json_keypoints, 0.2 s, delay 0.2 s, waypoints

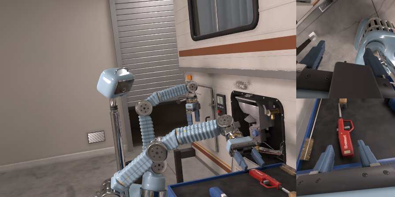R 735 -154 886, 62 -63 -47, -71 -70 1, 56. L 234 432 886, 0 0 -100, 0 -100 0, 94. Camera 1019 -1194 1320, -56 82 -14, 83 55 -11
{"right": {"points": [661.6, -78.9, 942.6, 762.6, -127.8, 885.6, 708.4, -181.2, 886.1]}, "left": {"points": [233.8, 431.8, 1005.7, 233.6, 374.7, 885.8, 233.7, 488.7, 885.6]}}

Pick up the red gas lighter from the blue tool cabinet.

{"right": {"points": [677.4, -94.2, 926.6, 778.3, -143.6, 869.7, 723.7, -196.5, 869.8]}, "left": {"points": [233.4, 431.9, 1005.8, 233.2, 374.8, 885.8, 233.3, 488.8, 885.7]}}
